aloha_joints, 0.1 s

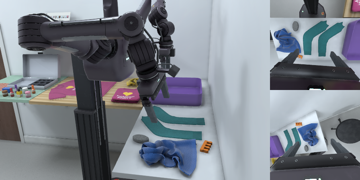R joints 37 112 -29 120 -71 34 127, 370 -390 320, 19 32 -93, -15 -93 -35, 110. L joints 155 23 -124 138 -44 38 -158, 299 73 313, 0 0 -100, 0 100 0, 110. Torso joints 780. Base. Camera 533 -1128 645, -30 89 -33, 95 30 -4
[2.712, 0.409, -2.156, 2.406, -0.764, 0.659, -2.751, 1.00, 0.651, 1.959, -0.504, 2.091, -1.237, 0.589, 2.212, 1.00, 0.780, 0.000, 0.000, 0.000]

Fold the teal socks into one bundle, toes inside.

[2.713, 0.410, -2.156, 2.406, -0.765, 0.661, -2.752, 1.00, 0.802, 1.852, -0.697, 2.095, -1.234, 0.528, 2.164, 1.00, 0.779, 0.000, 0.000, 0.000]
